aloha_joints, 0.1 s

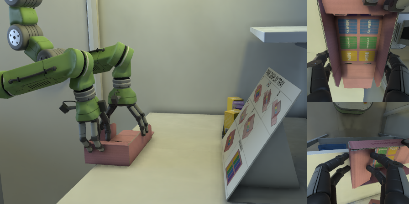R joints -8 -20 52 74 151 119 59, 470 -91 64, 12 22 -97, -3 98 21, 50, tips 18 -29 147, 18 38 147, -18 29 147, -18 -28 147. L joints -18 -3 50 56 45 -127 62, 501 59 60, 0 0 -100, -100 2 0, 126, tips 18 75 145, 18 -73 146, -18 -73 146, -18 75 145. Torso joints 757. Base. Camera 868 -1043 405, -23 95 -21, 97 23 -2
[-0.318, -0.061, 0.867, 0.969, 0.786, -2.212, 1.081, 1.00, 0.018, 0.075, 0.145, 0.018, -0.073, 0.146, -0.018, -0.073, 0.146, -0.018, 0.075, 0.145, -0.144, -0.357, 0.912, 1.284, 2.635, 2.081, 1.033, 0.40, 0.018, -0.029, 0.147, 0.018, 0.038, 0.147, -0.018, 0.029, 0.147, -0.018, -0.028, 0.147, 0.757, 0.000, 0.000, 0.000]

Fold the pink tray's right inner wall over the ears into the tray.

[-0.321, -0.057, 0.861, 0.963, 0.780, -2.208, 1.085, 0.93, 0.019, 0.051, 0.152, 0.018, -0.028, 0.151, -0.018, -0.027, 0.151, -0.018, 0.028, 0.151, -0.152, -0.354, 0.886, 1.280, 2.630, 2.037, 1.060, 0.32, 0.018, -0.024, 0.147, 0.018, 0.032, 0.147, -0.018, 0.025, 0.147, -0.018, -0.025, 0.147, 0.756, 0.000, 0.000, 0.000]
